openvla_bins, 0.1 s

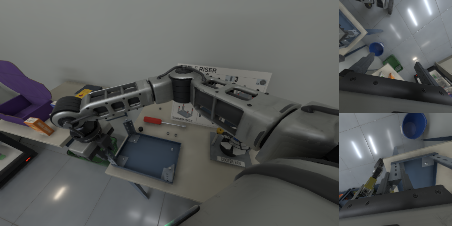R -228 145 415, 1 70 71, 27 -69 67, 28. L -458 85 178, 0 70 71, -90 31 -31, 110. Base. Head -26 46. Camera 496, 0 -70 -72

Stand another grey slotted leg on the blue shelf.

128 128 128 128 128 128 127 128 128 128 128 128 128 255 128 128 128 128 128
